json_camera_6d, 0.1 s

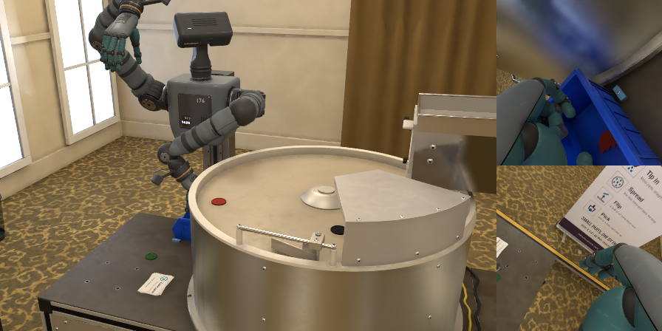R -338 -288 1360, 0 93 37, -32 35 -88, 96, tips 15 -12 123, 21 106 124, 4 106 125, -13 107 122, -28 104 102. L -136 157 1467, 5 87 50, -93 -15 34, 27, tips 16 -18 106, 16 -76 107, 6 -43 74, -10 -40 66, -22 -39 59. Camera 1611, 0 -93 -37
{"right": {"position": [-0.338, -0.288, 1.360], "rotation": [0.947, 0.117, -0.299, -0.321, 0.351, -0.879], "gripper": 0.096, "thumb": [0.015, -0.012, 0.123], "index": [0.021, 0.106, 0.124], "middle": [0.004, 0.106, 0.125], "ring": [-0.013, 0.107, 0.122], "little": [-0.028, 0.104, 0.102]}, "left": {"position": [-0.136, 0.157, 1.467], "rotation": [-0.365, 0.480, -0.798, -0.930, -0.146, 0.337], "gripper": 0.027, "thumb": [0.016, -0.018, 0.106], "index": [0.016, -0.076, 0.107], "middle": [0.006, -0.043, 0.074], "ring": [-0.010, -0.040, 0.066], "little": [-0.022, -0.039, 0.059]}}

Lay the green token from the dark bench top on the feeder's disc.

{"right": {"position": [-0.338, -0.287, 1.360], "rotation": [0.947, 0.117, -0.299, -0.321, 0.350, -0.880], "gripper": 0.096, "thumb": [0.015, -0.012, 0.123], "index": [0.021, 0.106, 0.124], "middle": [0.004, 0.106, 0.125], "ring": [-0.013, 0.107, 0.122], "little": [-0.028, 0.104, 0.102]}, "left": {"position": [-0.155, 0.134, 1.443], "rotation": [-0.436, 0.452, -0.778, -0.899, -0.174, 0.402], "gripper": 0.027, "thumb": [0.016, -0.017, 0.106], "index": [0.016, -0.076, 0.107], "middle": [0.006, -0.043, 0.074], "ring": [-0.010, -0.040, 0.066], "little": [-0.022, -0.039, 0.060]}}
